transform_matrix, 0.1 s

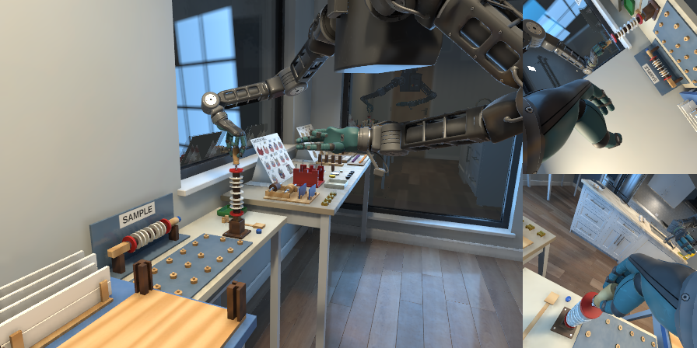R 350 -438 334, 0 0 -100, -84 55 0, 20, tips 17 28 124, 25 63 125, 7 63 125, -10 43 56. L 188 42 430, 97 23 -2, -23 97 -1, 45, tips 15 -17 124, 24 -77 126, 7 -77 125, -10 -40 66. Base. Camera 414 939 557, -12 -97 -22, -99 12 0
right matrix: -0.545 -0.838 -0.001 0.350 -0.838 0.545 -0.002 -0.438 0.003 0.000 -1.000 0.334; gripper: 0.020; thumb: 0.017 0.028 0.124; index: 0.025 0.063 0.125; middle: 0.007 0.063 0.125; ring: -0.010 0.043 0.056
left matrix: -0.018 -0.226 0.974 0.188 -0.013 0.974 0.226 0.042 -1.000 -0.008 -0.021 0.430; gripper: 0.045; thumb: 0.015 -0.017 0.124; index: 0.024 -0.077 0.126; middle: 0.007 -0.077 0.125; ring: -0.010 -0.040 0.066
base: 0.000 0.000 0.000

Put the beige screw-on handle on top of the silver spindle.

right matrix: -0.545 -0.838 -0.001 0.351 -0.838 0.545 -0.002 -0.438 0.003 0.000 -1.000 0.332; gripper: 0.005; thumb: 0.019 0.049 0.118; index: 0.022 0.053 0.123; middle: 0.006 0.054 0.121
